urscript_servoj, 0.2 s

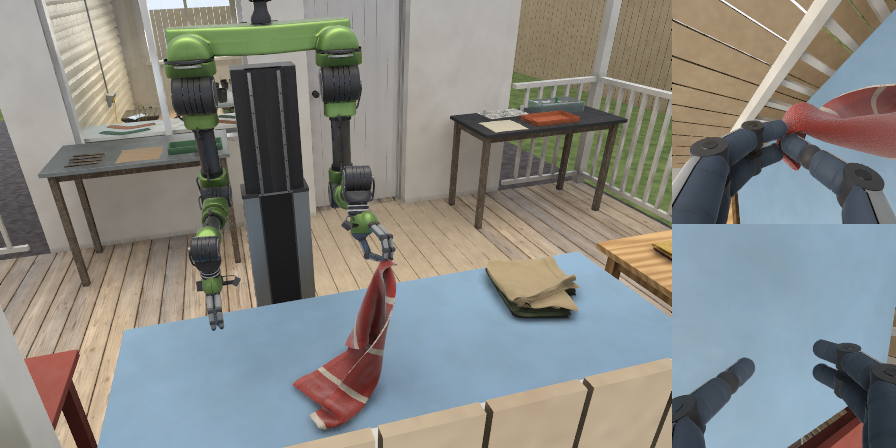R joints 7 -21 113 -1 -103 -7, 376 -250 946, 50 0 -87, 87 0 50, 50, tips 0 -34 146, 12 33 147, -12 32 147. L joints -6 -5 131 3 -101 40, 540 221 1185, 81 29 -51, -33 -49 -81, 0, tips 0 6 142, 12 -6 144, -12 -6 145. Torso joints 820. Base. Camera 1597 -141 1857, -87 19 -45, 23 97 -4
servoj([0.1186, -0.3590, 1.9743, -0.0222, -1.7927, -0.1264]) # right
rq_move(154) # right
set_thumb([0.000, -0.034, 0.146]) # right
set_index([0.012, 0.033, 0.147]) # right
set_middle([-0.012, 0.032, 0.147]) # right
servoj([-0.1004, -0.0923, 2.2917, 0.0529, -1.7683, 0.7014]) # left
rq_move(255) # left
set_thumb([0.000, 0.006, 0.142]) # left
set_index([0.012, -0.006, 0.144]) # left
set_middle([-0.012, -0.006, 0.145]) # left
set_torso([0.820])
set_base([0.000, 0.000, 0.0000])

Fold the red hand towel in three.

servoj([-0.0058, -0.1265, 2.2903, 0.1154, -1.7588, 0.6838]) # left
rq_move(254) # left
set_thumb([0.000, -0.011, 0.132]) # left
set_index([0.012, 0.007, 0.137]) # left
set_middle([-0.012, 0.008, 0.138]) # left
set_base([0.000, 0.000, 0.0002])
